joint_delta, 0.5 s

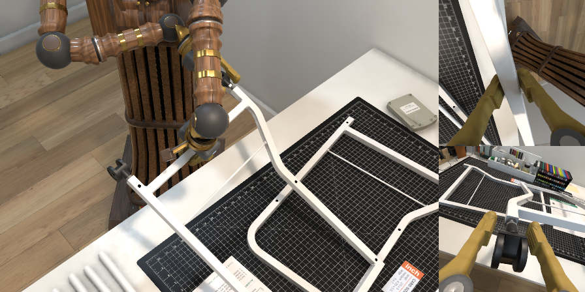R joints 65 -2 83 112 1 66 74, 345 238 1011, 56 74 -38, 80 -60 0, 44. L joints 107 -10 -17 48 35 -82 133, 561 158 976, -32 -25 -91, -52 -76 39, 17. Torso joints 458. Camera 1299 252 1878, -65 -2 -76, -5 100 1

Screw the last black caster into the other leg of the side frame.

R546476513486615531459501 L502499500503500498501484
